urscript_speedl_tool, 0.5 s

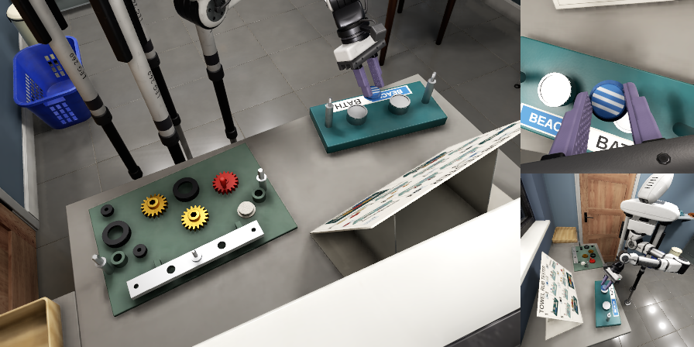R 203 623 692, 35 86 -38, -74 0 -67, 32. Camera 1580, -8 80 59, 100 10 0

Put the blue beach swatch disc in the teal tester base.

speedl(in_tool([-0.017, -0.097, 0.042, 0.07, -0.01, -0.11]), a=5)
rq_move(200)
